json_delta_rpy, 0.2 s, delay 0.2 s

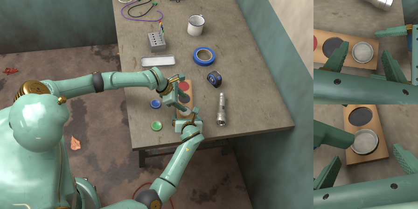R 687 113 24, 26 74 -62, 94 -33 1, 98. L 687 156 84, 61 -25 -75, -37 -93 1, 62. Camera 312 -430 1142, 21 49 -85, 94 -33 4

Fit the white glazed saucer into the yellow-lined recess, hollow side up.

{"right": {"position": {"x": -5.8, "y": -16.2, "z": 27.8}}, "left": {"position": {"x": -6.3, "y": 2.7, "z": 12.0}}}
